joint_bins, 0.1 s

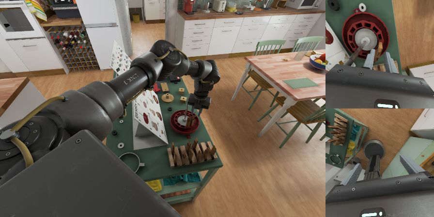R joints 136 38 -84 139 -81 49 -162, 322 -216 494, 0 0 -100, 0 -100 0, 110. L joints 90 13 -124 55 -61 19 -24, 652 234 131, 0 0 -100, 32 -95 0, 28. Torso joints 918. Base. Head 38 46. Camera 113 50 735, 54 43 -72, 62 -78 0

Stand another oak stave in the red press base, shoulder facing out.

128 128 128 128 128 128 128 255 128 128 128 128 128 128 128 65 128 128 128 128 128 128
